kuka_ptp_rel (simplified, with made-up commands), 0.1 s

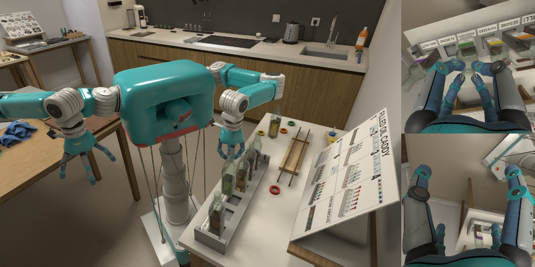R joints 76 100 -52 122 114 -99 -46, 332 -392 1139, 0 0 -100, 0 100 0, 126, tips 0 -73 123, 72 0 123, 0 72 123, -72 0 123. L joints 94 31 -66 85 -83 99 -135, 461 49 1082, -1 1 -100, -88 48 1, 18, tips 0 16 123, 15 0 123, 0 -16 123, -16 0 123. Torso joints 472. Base. Camera 974 -358 1627, -72 40 -57, 50 87 -2

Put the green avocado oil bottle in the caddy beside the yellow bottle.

R: PTP_REL {A1 -0.04, A2 0.06, A3 -0.01, A4 -0.02, A5 0.00, A6 0.04, A7 -0.09}
L: PTP_REL {A1 -0.19, A2 -0.06, A3 -0.24, A4 -1.36, A5 -0.35, A6 -0.18, A7 -1.42}
L: GRIP(3.5)
